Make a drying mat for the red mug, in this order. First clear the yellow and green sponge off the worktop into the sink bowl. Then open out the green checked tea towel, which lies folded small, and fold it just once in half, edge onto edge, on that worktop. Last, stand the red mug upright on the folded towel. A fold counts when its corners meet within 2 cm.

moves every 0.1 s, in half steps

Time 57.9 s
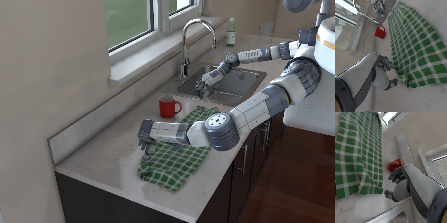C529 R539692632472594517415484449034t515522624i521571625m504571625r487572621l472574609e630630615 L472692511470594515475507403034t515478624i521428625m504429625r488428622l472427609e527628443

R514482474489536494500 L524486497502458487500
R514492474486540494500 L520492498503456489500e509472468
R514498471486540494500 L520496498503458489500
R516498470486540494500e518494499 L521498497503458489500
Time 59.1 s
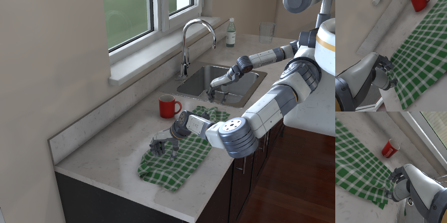C529 R551691612498600503408497540034t515522624i521571625m504571625r487572621l472574609e640629614 L490690508492600499571505429034t515478624i521428625m504429625r488428622l472427609e534624429

R509502483493522495500 L523500495503458489500
R506500492496512498500 L519502497502468490500
L514502498502478493500
R500500500 L507500499502486496500
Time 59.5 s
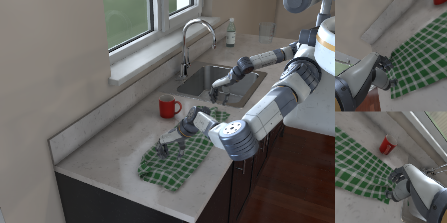C529 R552691610500600500413500550034t515522624i521571625m504571625r487572621l472574609e640631614 L495691507499600500586501449034t515478624i521428625m504429625r488428622l472427609e535626430

hold
hold
R500502500t500501500i500499500m500499500r500499500l500498500 L501502499t500499500m500501500r500501500l500502500
R504504504499496499500t500504500i500498500r500496500l500496500 L499506490500502500500t500496500i500504500m500504500r500504500l500504500
